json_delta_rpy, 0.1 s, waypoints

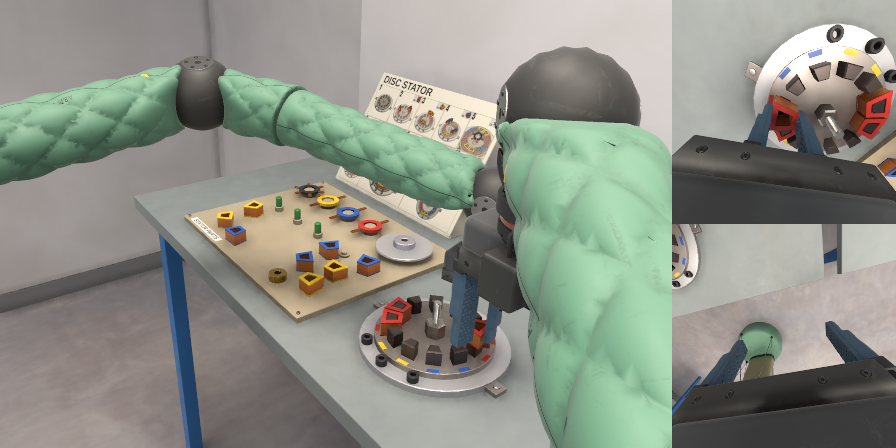R 587 -430 1124, 0 0 -100, 0 -100 0, 110. L 837 -185 915, 0 0 -100, -26 96 0, 31. Camera 245 -657 1437, 52 73 -44, 82 -57 2

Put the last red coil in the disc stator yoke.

{"right": {"position": {"x": -0.4, "y": -0.6, "z": 0.0}, "rotation": {"roll": 0.0, "pitch": -0.1, "yaw": 0.0}}, "left": {"position": {"x": 0.3, "y": -0.3, "z": -9.5}, "rotation": {"roll": 0.1, "pitch": 0.0, "yaw": 0.0}, "grip": 0.19}}
